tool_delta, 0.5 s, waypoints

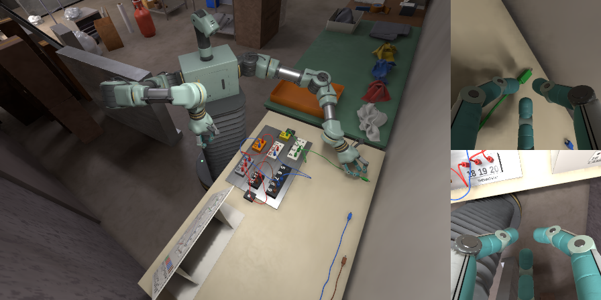R -150 648 532, 0 100 0, -96 0 -27, 23, tips 0 -19 146, 17 9 147, -17 10 147. L 557 903 492, 60 65 -47, 52 -76 -38, 19, tips 0 18 147, 15 -9 147, -15 -9 147. Base. Camera 947, -8 80 59, 99 10 0

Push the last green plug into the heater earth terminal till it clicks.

R500500500500500500501t500500500i500500500m500500500 L495512526501499502500t500500500i500500500m500500500 B500500500
